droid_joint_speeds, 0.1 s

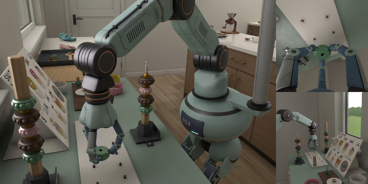R joints -18 39 68 -3 64 -87, 570 184 79, 0 0 -100, -28 96 0, 44, tips 0 -28 146, 27 16 146, -27 16 146. Torso joints 234. Camera 765 679 460, -49 -79 -37, -85 53 1

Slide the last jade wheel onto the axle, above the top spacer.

[0.00, -0.63, 0.60, -0.03, 0.00, -0.11, 0.79, 0.000, 0.000, 0.000, 0.000, 0.000, 0.000, 0.000, 0.000, 0.000, 0.000]
